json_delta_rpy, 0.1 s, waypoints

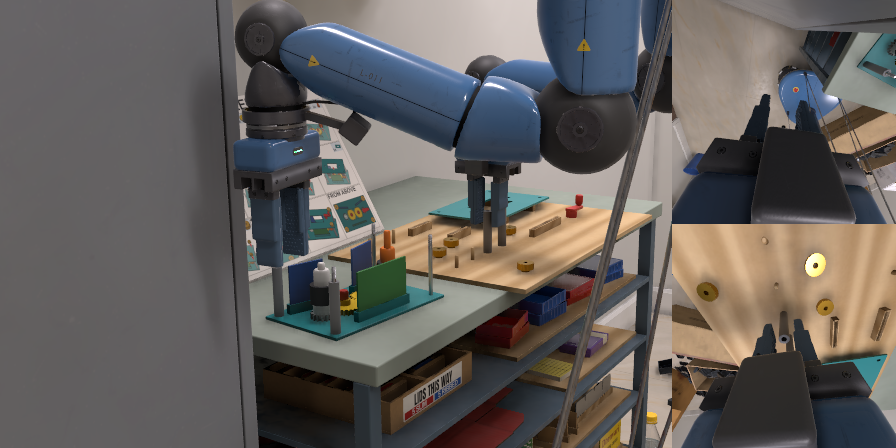R 389 -325 67, 0 0 -100, 99 -14 0, 29. L 371 289 173, 0 0 -100, 0 -100 0, 39. Base. Camera -204 1116 451, 51 -83 -24, -86 -51 -4

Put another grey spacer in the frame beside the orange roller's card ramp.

{"right": {"position": {"x": 0.4, "y": 0.8, "z": 1.1}, "rotation": {"roll": 0.0, "pitch": -0.1, "yaw": -0.1}}, "left": {"position": {"x": -0.3, "y": 0.2, "z": 0.0}, "rotation": {"roll": 0.0, "pitch": -0.1, "yaw": 0.0}}, "base": {"forward": 0.2, "left": 0.3, "turn_left": 0.0}}
